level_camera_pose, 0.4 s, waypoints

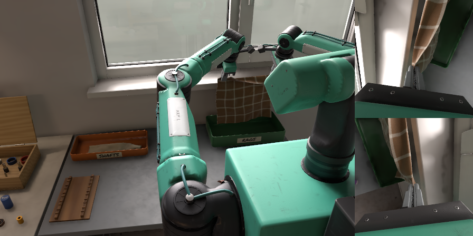R 393 529 1190, -7 90 43, -8 -44 90, 2. L 176 525 1172, -7 90 43, 9 44 -89, 3. Base. Camera 829, -2 52 85, 100 4 0
R598632548493590543492456590002 L544631543493590543509544411003 B500500500

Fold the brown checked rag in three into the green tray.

R599642552493590543492456590000 L544641547493590543509544411005
